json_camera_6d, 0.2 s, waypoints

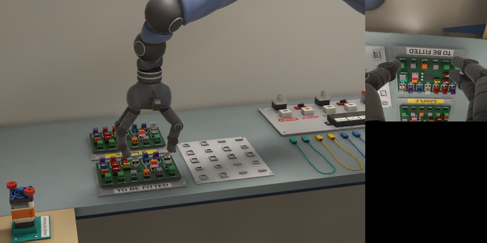R -87 63 1543, -4 92 38, -97 5 -22, 94, tips 0 -59 177, 15 57 179, -15 58 179. Base. Camera 774, -1 -92 -39
{"arm": {"position": [-0.087, 0.063, 1.543], "rotation": [0.223, 0.381, -0.897, -0.974, 0.054, -0.219], "gripper": 0.094, "thumb": [0.000, -0.059, 0.177], "index": [0.015, 0.057, 0.179], "middle": [-0.015, 0.058, 0.179]}, "base": [0.000, 0.000, 0.000]}

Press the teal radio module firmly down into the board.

{"arm": {"position": [-0.096, 0.075, 1.519], "rotation": [0.223, 0.381, -0.897, -0.974, 0.060, -0.217], "gripper": 0.130, "thumb": [0.000, -0.077, 0.176], "index": [0.015, 0.076, 0.178], "middle": [-0.015, 0.075, 0.178]}, "base": [0.000, 0.000, 0.000]}
